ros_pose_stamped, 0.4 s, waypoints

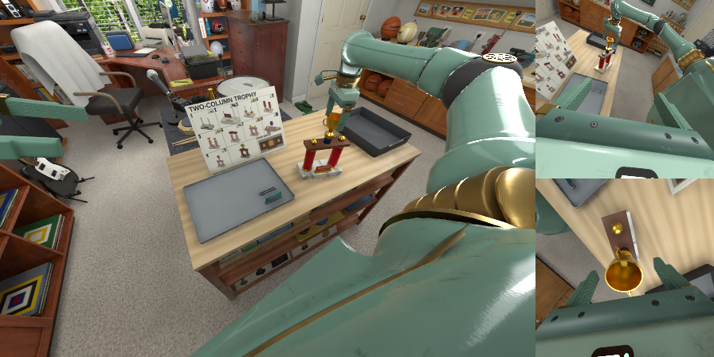R 449 -581 269, 1 1 -100, 89 -45 0, 96. L 429 57 487, -17 -91 -37, -98 12 15, 110. Camera 108 -45 620, 54 -38 -76, -58 -82 0
right_pose: {position: {x: 0.4490, y: -0.5805, z: 0.2690}, orientation: {x: -0.852, y: -0.523, z: -0.007, w: 0.004}}
right_gripper: {position: 0.0960}
left_pose: {position: {x: 0.4288, y: 0.0572, z: 0.4874}, orientation: {x: 0.580, y: -0.589, z: 0.323, w: 0.461}}
left_gripper: {position: 0.1100}

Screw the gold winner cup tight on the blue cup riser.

right_pose: {position: {x: 0.4477, y: -0.5805, z: 0.2860}, orientation: {x: -0.852, y: -0.523, z: -0.007, w: 0.003}}
left_pose: {position: {x: 0.4288, y: 0.0574, z: 0.4873}, orientation: {x: 0.580, y: -0.589, z: 0.323, w: 0.461}}
